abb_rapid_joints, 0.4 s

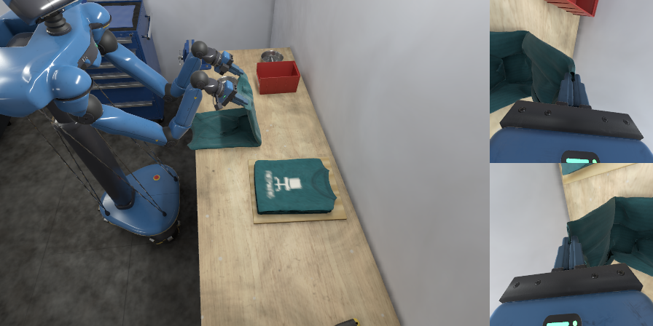R joints -15 38 115 -14 -99 -82, 676 -106 1163, 82 -2 -58, -58 1 -82, 4. L joints -13 38 114 -10 -97 -85, 686 112 1160, 82 -2 -58, 58 -2 82, 5. Torso joints 627. Base. Camera 528 -1018 1991, 10 57 -81, 99 -14 3
T_ROB_R: MoveAbsJ [-15.3,37.8,115.0,-13.7,-99.1,-82.4], vmax, fine, tool0;
T_ROB_R: g_MoveTo 4.0;
T_ROB_L: MoveAbsJ [-13.2,37.9,113.8,-9.6,-97.3,-84.6], vmax, fine, tool0;
T_ROB_L: g_MoveTo 4.6;
Set_torso [626.6];
Set_base [0.0,0.0,0.0];

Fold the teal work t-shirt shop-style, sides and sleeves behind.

T_ROB_R: MoveAbsJ [-16.6,31.6,120.0,-14.9,-96.7,-81.6], vmax, fine, tool0;
T_ROB_R: g_MoveTo 0.2;
T_ROB_L: MoveAbsJ [-14.0,31.8,118.9,-10.5,-95.1,-84.3], vmax, fine, tool0;
T_ROB_L: g_MoveTo 0.0;
Set_base [-0.1,-0.1,0.0];
